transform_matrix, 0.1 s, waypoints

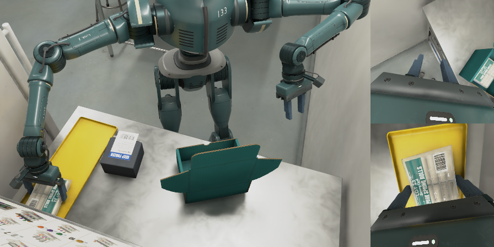R 480 -616 28, 26 -11 -96, -39 -92 0, 110. L 433 248 183, 38 13 -91, 34 -94 0, 44. Base. Camera 1003 -237 1005, -59 11 -80, 20 98 -1
right matrix: 0.883 -0.390 0.261 0.480 -0.375 -0.921 -0.106 -0.616 0.282 -0.004 -0.959 0.028; gripper: 0.110
left matrix: 0.860 0.339 0.381 0.433 0.312 -0.941 0.134 0.248 0.403 0.004 -0.915 0.183; gripper: 0.044
base: 0.000 0.000 0.000

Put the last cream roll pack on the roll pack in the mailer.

right matrix: 0.892 -0.384 0.240 0.479 -0.364 -0.923 -0.123 -0.617 0.268 0.023 -0.963 0.014
left matrix: 0.861 0.340 0.379 0.434 0.311 -0.941 0.136 0.246 0.402 0.001 -0.916 0.183
